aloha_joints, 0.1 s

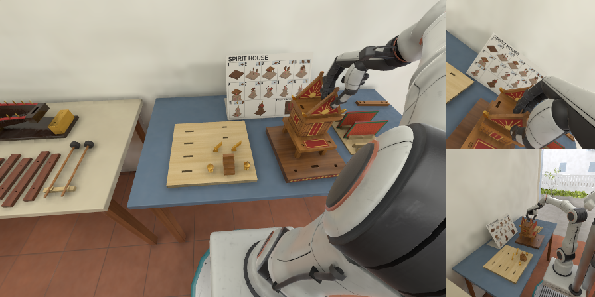R joints 43 -9 102 11 72 -73, 489 -241 261, 4 1 -100, 100 2 4, 23, tips 21 44 176, 34 89 179, 9 88 178, -14 58 93, -30 56 84. Torso joints 354. Base. Head -4 51. Camera 16 150 615, 63 -4 -78, -7 -100 0
[0.752, -0.165, 1.789, 0.189, 1.252, -1.271, 0.17, 0.021, 0.044, 0.176, 0.034, 0.089, 0.179, 0.009, 0.088, 0.178, -0.014, 0.058, 0.093, -0.030, 0.056, 0.084, 0.354, 0.000, 0.000, 0.000, -0.069, 0.889]

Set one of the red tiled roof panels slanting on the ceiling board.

[0.754, -0.164, 1.753, 0.168, 1.288, -1.265, 0.26, 0.021, 0.037, 0.176, 0.034, 0.095, 0.178, 0.009, 0.095, 0.178, -0.014, 0.057, 0.094, -0.030, 0.056, 0.084, 0.354, 0.000, 0.000, 0.000, -0.070, 0.889]
